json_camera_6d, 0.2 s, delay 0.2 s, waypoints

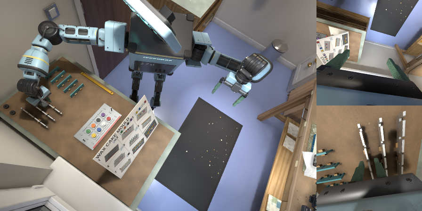R -685 -15 1042, -17 39 91, -53 74 -42, 30. L 331 -41 851, -33 62 71, 84 53 -7, 110. Base. Camera 1974, 18 -39 -90
{"right": {"position": [-0.685, -0.015, 1.042], "rotation": [0.830, 0.551, -0.084, -0.532, 0.738, -0.416], "gripper": 0.030}, "left": {"position": [0.331, -0.041, 0.851], "rotation": [0.422, -0.575, 0.701, 0.843, 0.533, -0.071], "gripper": 0.110}, "base": [0.000, 0.000, 0.000]}

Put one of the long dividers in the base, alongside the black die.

{"right": {"position": [-0.686, -0.015, 1.047], "rotation": [0.821, 0.565, -0.086, -0.545, 0.729, -0.413], "gripper": 0.030}, "left": {"position": [0.331, -0.041, 0.851], "rotation": [0.420, -0.570, 0.706, 0.844, 0.531, -0.073], "gripper": 0.110}, "base": [0.000, 0.000, 0.000]}
